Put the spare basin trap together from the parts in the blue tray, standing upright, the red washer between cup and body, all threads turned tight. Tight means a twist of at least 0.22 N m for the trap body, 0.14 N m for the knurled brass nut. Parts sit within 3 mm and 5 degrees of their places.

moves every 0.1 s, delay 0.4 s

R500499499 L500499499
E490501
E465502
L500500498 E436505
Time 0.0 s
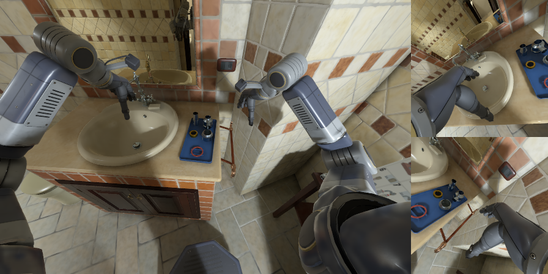C546 R541584368500600500482500598096t515488623i521606624m504606625r487607622l472604602e599579307 L432569359500600500518500402096t515512623i521394624m504394625r487393622l472396602e390560286 E489546

E417506
E419506
E442504
hold
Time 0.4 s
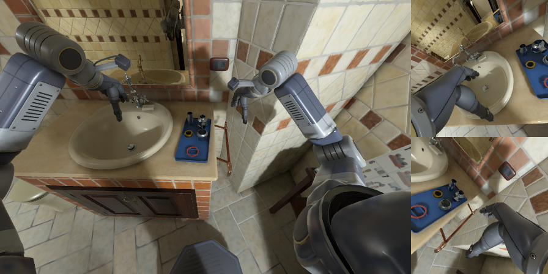C546 R530584371500600500474500597096t515488623i521606624m504606625r487607622l472604602e593579315 L422569354500600500526500403096t515512623i521394624m504394625r487393622l472396602e386560277 E485547

hold
hold
hold
hold
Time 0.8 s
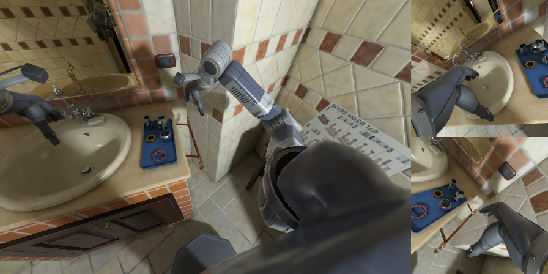C547 R486583374500600500446500584096t515488623i521606624m504606625r487607622l472604602e563578340 L389569324500600500554500416096t515512623i521394624m504394625r487393622l472396602e378560240 E467548

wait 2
R501496498e499497500 L500495499e500496501
R500488498e499489500 L500488499e500489501
R500480499e499481500 L501480498e500481501
R501475499e499476501 L501475498e500477501
R501473498e498475502 L501473498e501476502
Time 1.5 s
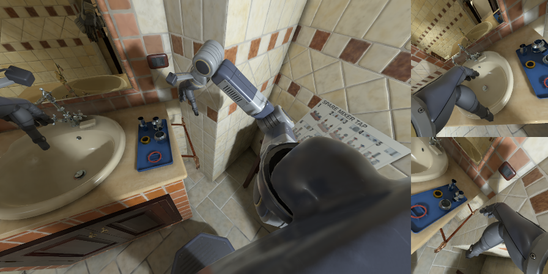C547 R483583374500600500443500582096t515488623i521606624m504606625r487607622l472604602e560578342 L387569321500600500557500418096t515512623i521394624m504394625r487393622l472396602e378559237 E465548

R501475499e498477502 L501475499e501478502
R500481499e498482500 L500481499e500482501
R500484499e500483499 L500485499e500484500
R500489499e501487498 L500489499e500487499
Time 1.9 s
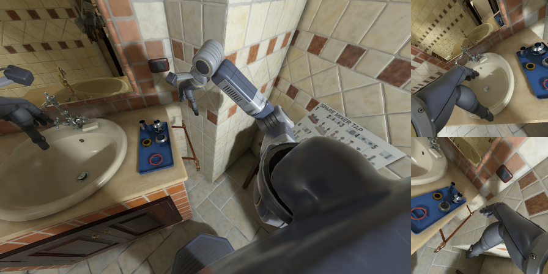C547 R483583374500600500443500582096t515488623i521606624m504606625r487607622l472604602e560578342 L387568321500600500557500418096t515512623i521394624m504394625r487393622l472396602e378559237 E465548

hold
hold
hold
hold
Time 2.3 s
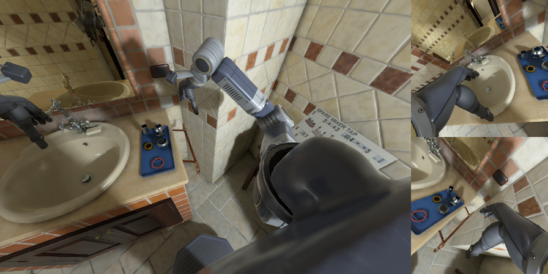C547 R483582374500600500443500582096t515488623i521606624m504606625r487607622l472604602e560578342 L387568321500600500557500418096t515512623i521394624m504394625r487393622l472396602e379559238 E465548

hold
B501501503
B503503513
B507507528
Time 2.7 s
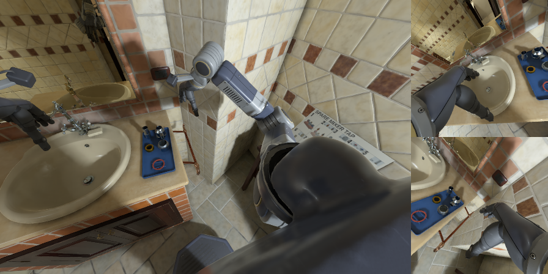C547 R483584374500600500443500582096t515488623i521606624m504606625r487607622l472604602e560579342 L387569321500600500557500418096t515512623i521394624m504394625r487393622l472396602e378560237 E465548

B510511544
B513514556
B515516564
B516517568
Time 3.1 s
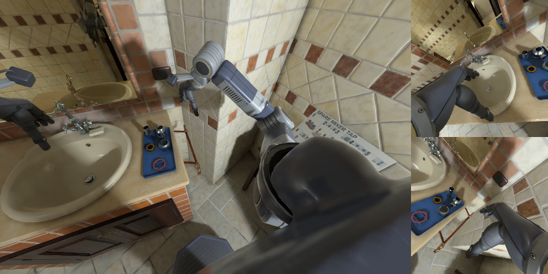C547 R483584374500600500443500582096t515488623i521606624m504606625r487607622l472604602e560579341 L387569321500600500557500418096t515512623i521394624m504394625r487393622l472396602e378560237 E465548

B516517570
B515517567
B514515560
B511512549
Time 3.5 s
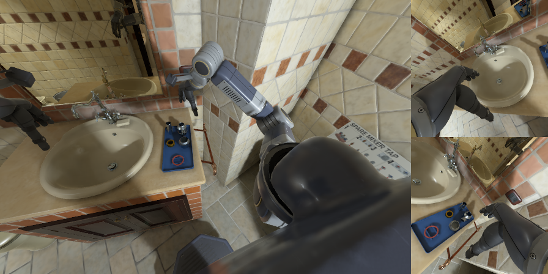C547 R482584374500600499443500582096t515488623i521606624m504606625r487607622l472604602e560579341 L386569321500600500557500418096t515512623i521394624m504394625r487393622l472396602e378560237 E465548

B508509536
B505505521
hold
hold
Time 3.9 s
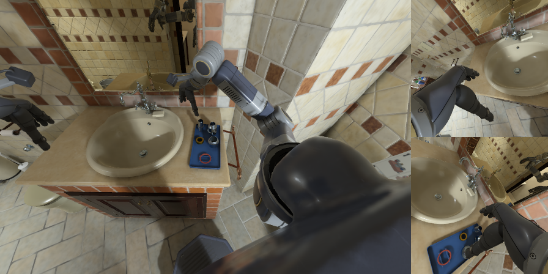C547 R483584374500600500443500582096t515488623i521606624m504606625r487607622l472604602e561579341 L387569321500600500557500418096t515512623i521394624m504394625r487393622l472396602e379560237 E465548

R504500500
hold
hold
hold
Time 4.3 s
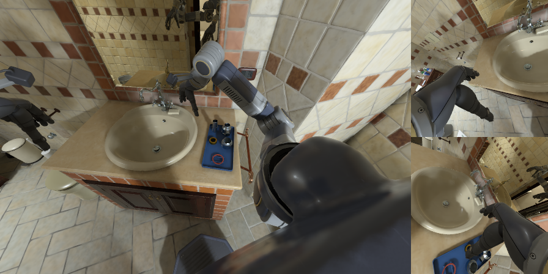C547 R483584374500600500443500582096t515488623i521606624m504606625r487607622l472604602e562579342 L387569321501600500557500418096t515512623i521394624m504394625r487393622l472396602e380560237 E465548

hold
hold
hold
hold
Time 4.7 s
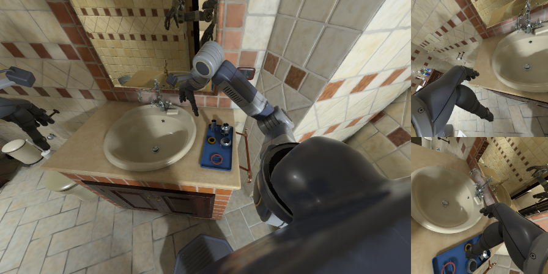C547 R483584374500600500443500582096t515488623i521606624m504606625r487607622l472604602e560579341 L387569321500600500557500418096t515512623i521394624m504394625r487393622l472396602e378560237 E465548

hold
Ri501500500r500495501
Rm501500500r500472499l501485506
Ri502500500m502500500r501440477l505454502
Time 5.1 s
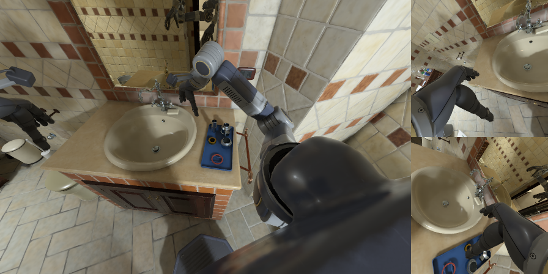C547 R483584374500600500443500582096t515488623i521606624m504606625r487607622l472604602e560579342 L387569321500600500557500418096t515512623i521394624m504394625r487393622l472396602e378560237 E465548

Rr502442452l507437477
Rr505467448l506454454
Rr502493468l504483460
Rr500500489l501499481
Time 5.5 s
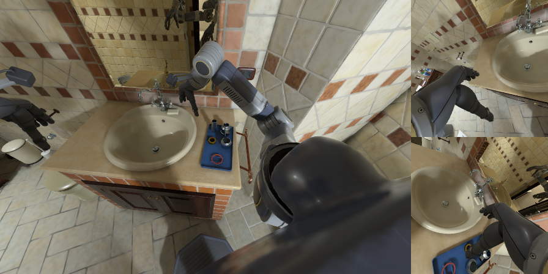C547 R483584374500600500443500582096t515488623i522605624m504606625r487597623l472601604e560579342 L387569321500600500557500418096t515512623i521394624m504394625r487393622l472396602e378560237 E465548

Rr500500497l500501494
Rr500500499l501500496
Li499500500m500513500r500505501
Li497500500m500539491r500528499l501515506
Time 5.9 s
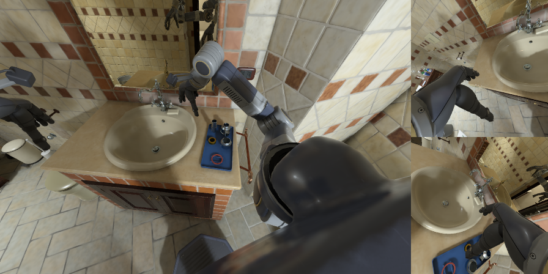C547 R483584374500600500443500582096t515488623i523606624m506606625r490540569l478538567e560579342 L387569321500600500557500418096t515512623i521394624m504394625r487393622l472396602e378560237 E465548

Li495500500m501556468r501560478l505546502
Li495500500m502546454r502558452l507563477
Lm502522460r504533448l506546454
Ll503518458
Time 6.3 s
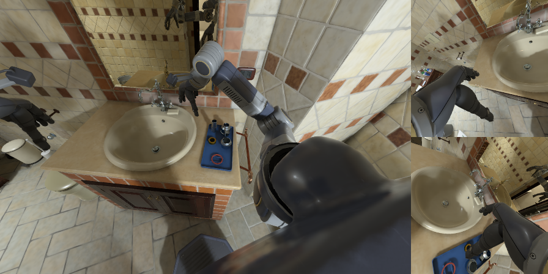C547 R483584374500600500443500582096t515488623i523606624m506606625r490540566l479539560e560579342 L387569321500600500557500418096t515512623i521394624m504397625r488394622l472396602e378560237 E465548

Ll500500480
Ll501500496
Lr500500499l501500498
hold
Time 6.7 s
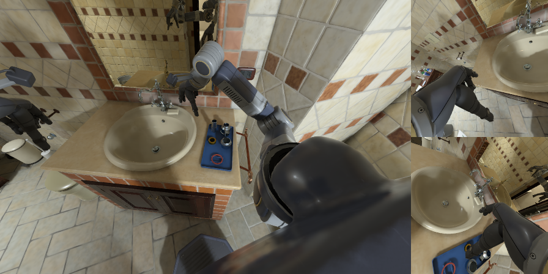C547 R483584374500600500443500582096t515488623i523606624m506606625r490540566l479539560e560579342 L387569321500600500557500418072t515512623i515395624m506456581r490460578l478461582e378560237 E465548

hold
R510511501500503500500t500508501i500489501m500492500
R521523503500507500500t500512501i500485501m500488500 Ll500500499
R529532505500509500500t500512501i501487500m500488500
R533537506500510500500t500512500i501490500m500488500
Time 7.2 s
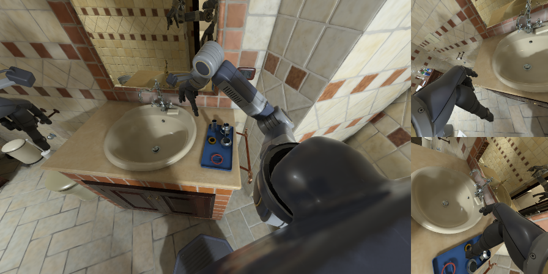C547 R483584374500600500443500582096t515488623i523606624m506606625r490540566l479539560e560579342 L387569321500600500557500418072t515512623i515395624m506456574r490460566l479461561e378560237 E465548

R534539506500511500500t500506500i500495500m500494500e522527474
R533538506500511500500t500505500i500496500m500495500e521525472
R533538507501511500500t500503500m500499500
R533538506501511500500t500510500i500496500m500496500r500500498l500501498
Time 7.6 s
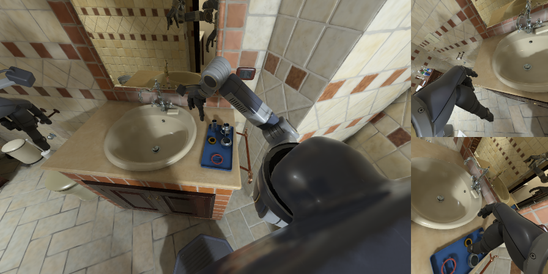C547 R492595376500600500452500588077t515500624i524590625m506594625r490540566l479539560e566586337 L387569321500600500557500418072t515512623i515395624m506456574r490460566l479461560e378560237 E465548

R533538506500511499500t500502500i500499500m500499500r500500499l500500499
R534538507500511499500t500508500i500496500m500495499r500500498l500500499e509521470
R534539507500511500500t500497500i500502500m501499500r500500501l500500501e507519469
R533538506500511500500e503519470
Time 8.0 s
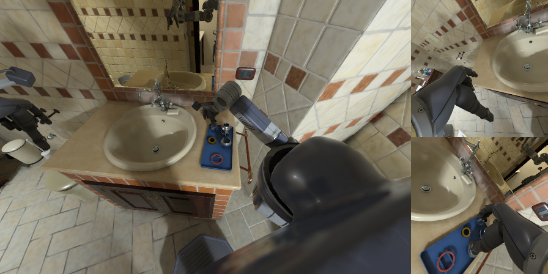C547 R507612379499600500468500595064t515507624i524585625m506588625r490540566l479539560e575599324 L387569321500600500557500418072t515512623i515395624m506456574r490460566l479461560e378560237 E465548

R530537505500510500500e500517473
R525535504501508500500e498514477
R516527503501505499500
R506519501500502499500
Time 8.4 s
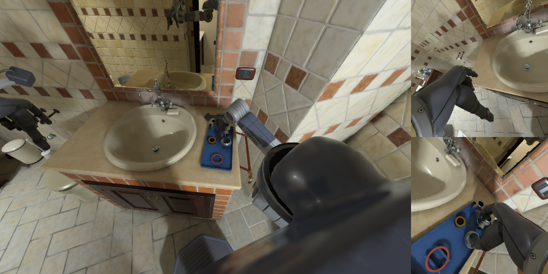C547 R521630383500600500484500599057t515512625i524583625m506585625r490540565l479539559e579609309 L387569321500600500557500418072t515512623i515395624m506456574r490460566l479461560e378560237 E465548

R501510499500501500500
hold
hold
hold
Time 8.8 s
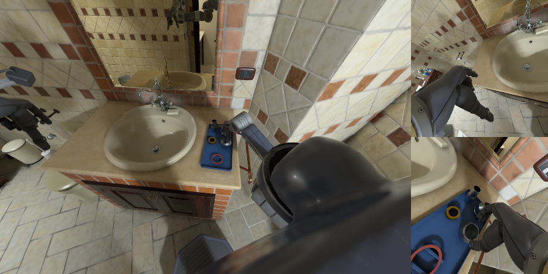C547 R530643385500600500494500600061t515509624i524585625m507585625r490540566l479539560e578615299 L387569321500600500557500418072t515512623i515395624m506456574r490460566l479461560e378560238 E465548

hold
hold
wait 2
R501498498
hold
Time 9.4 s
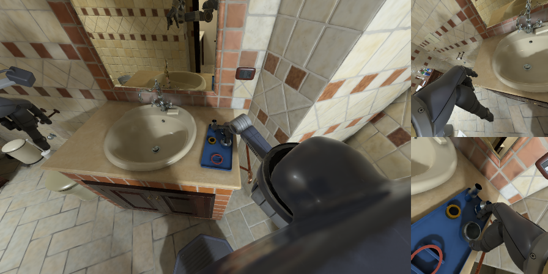C547 R530645385500600500495500600061t515509624i524585625m507585625r490540566l479539560e578616298 L387569321500600500557500418072t515512623i515395624m506456574r490460566l479461560e378560237 E465548

hold
R500500499
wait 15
R501507499
R502514499
R501515498
R501513498
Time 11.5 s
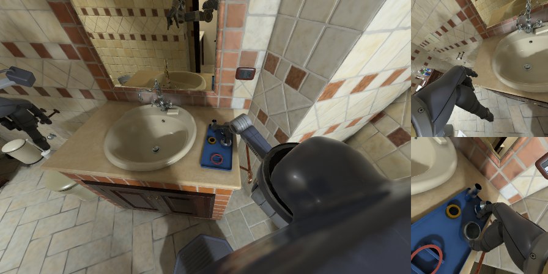C547 R530645384500600500495500600061t515509624i524585625m507585625r490540566l479539560e578616298 L387569321500600500557500418072t515512623i515395624m506456574r490460566l479461560e378560237 E465548

R501508499
hold
hold
hold
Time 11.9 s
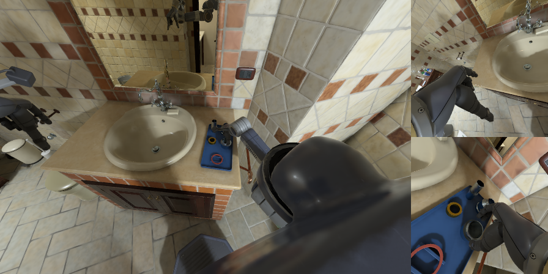C547 R531650384500600500495500600061t515509624i524585625m507585625r490540566l479539560e577618295 L387569321500600500557500418072t515512623i515395624m506456574r490460566l479461560e378560237 E465548

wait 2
Rt500502500i500498500m500498500
Rt500505500i500495500m500495500
Ri500495500
Rt500505500i500495500m500495500
Rt500504500i500495500m500495500
Rt500504500i500495500m500495500
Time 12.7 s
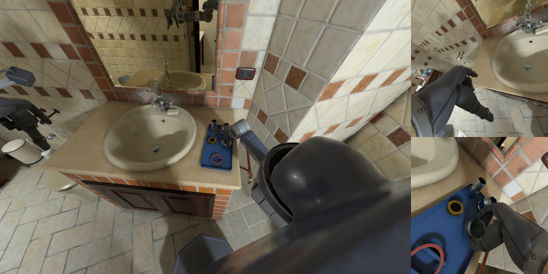C547 R531652384500600500495500600061t515509624i524585625m507585625r490540566l479539560e576619294 L387569321500600500557500418072t515512623i515395624m506456574r490460566l479461560e378560237 E465548

Rt500499500i500495500m500498500
Rt500503500i500499500
Rt500508499i500498500m500497499r500501498l500500498
Rt501514498i499497499m499495498r500500497
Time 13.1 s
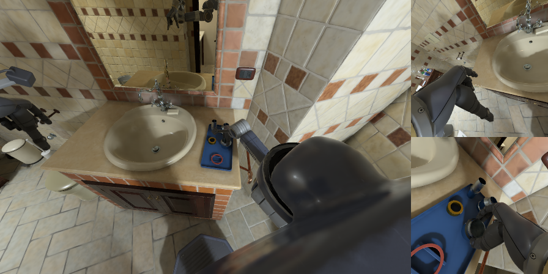C547 R531652384500600500495500600049t515514624i524579625m507579625r490540566l479539560e576619294 L387569321500600500557500418072t515512623i515395624m506456574r490460566l479461560e378560237 E465548

Rt501512498i499496499l501500497
Rt501512498i499494499m500493498r500500497
Rm500493499r500500497l501501498
Rr500500497l500500498
Rr500500497l500500498
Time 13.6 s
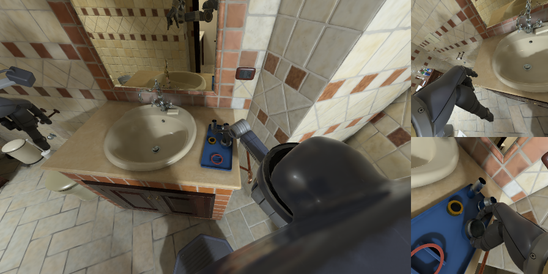C547 R531652384500600500495500600046t515516624i524577625m506577625r490540564l479539558e576619294 L387569321500600500557500418072t515512623i515395624m506456574r490460566l479461560e378560237 E465548

hold
R499496499r500501497l500501498 L503503499501500499500t500495502i500510502
R499487498 L511515499504501494500t500488502
R494480494 L520527500507502490500t500489501i500509501
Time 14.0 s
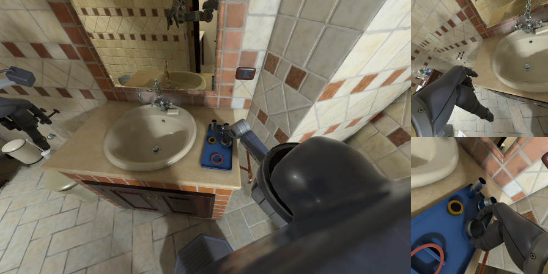C547 R531652384500600500495500600046t515516624i524577625m506577625r490540560l479540555e576619294 L387569321500600500557500418072t515512623i515395624m506456574r490460566l479461560e378560237 E465548

R481482485t500512499r499501499l500501498e499498507 L527536500509502486500t500495501i500509501m500500499r500500499
R469487478e493502506 L530541500510502484500t500504500i500500499m499500500r500500499
R462494473e487507504 L531543500511502484500t500497500i500503500m499500500
R459498471r500501499e483509503 L531543501511502484500t500486501i500511501m500500498r500499498l500499498
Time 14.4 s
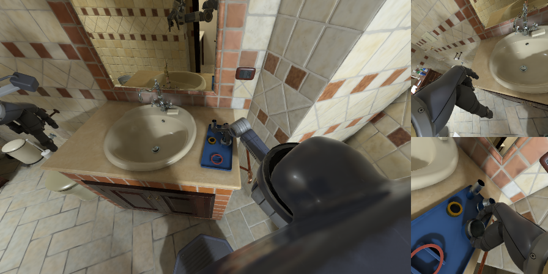C547 R530649384500600500495500600046t515516624i524577625m506576625r491541558l479541553e576618295 L390574322506600504556500417059t515504625i515404626m506456574r490460566l479461560e378563237 E465548

R459500470e482508505 L531543501510502483500t500501499i500498500m501500500r500500499l500500499
R459500470e482507507 L531543501510503483500t500503499r500500501l500500501
R460500471e480506509 L532543501510503484500i500492499
R460500471e478505511 L533543501510502484500
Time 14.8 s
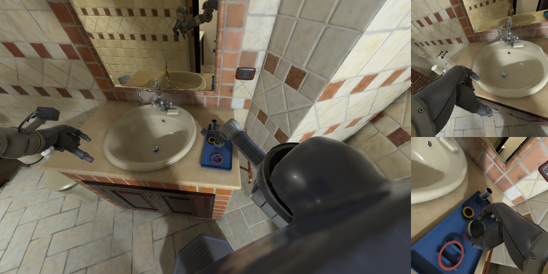C547 R517645375500600500495500600046t515516624i524577625m506576625r490542557l478541551e573619297 L404591323529594518553500415053t515501625i515408625m506456574r490460565l479461560e381585231 E465548

R460500471e476504513 L533544502510502483500
R459500471e474503515 L533544502509502483500
R459499471e473501516 L533544503508502484500
R460500471e471500516 L532544504508502486500
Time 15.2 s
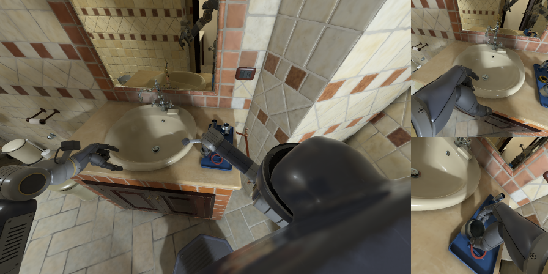C547 R499645362500600500495500600046t515516624i524577625m506576625r490542556l478541551e565623299 L419610325552580529550500413054t515501625i515406625m507456574r490460566l478461560e394608221 E465548

R463503473e471499515 L532544506506502489500
R469506477e476499510 L532543509504501492500
R482512487e488501501 L531541511503500495500
R495515496e499503494 L529536511
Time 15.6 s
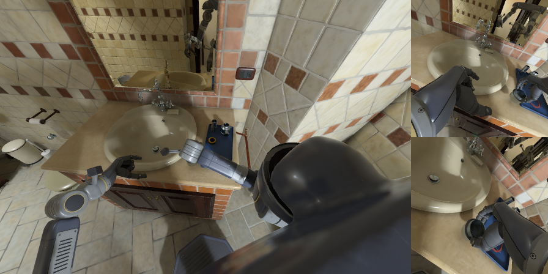C547 R480645350500600500495500600046t515516624i524577625m506576625r490542556l478541551e554624305 L434629327571560537547500412054t515501625i515406625m507456574r490460566l478461560e416625212 E465548

R500513499e503503494 L522527508500500500500
R501508499 L514517505
R501504499 L506508502
L502502500
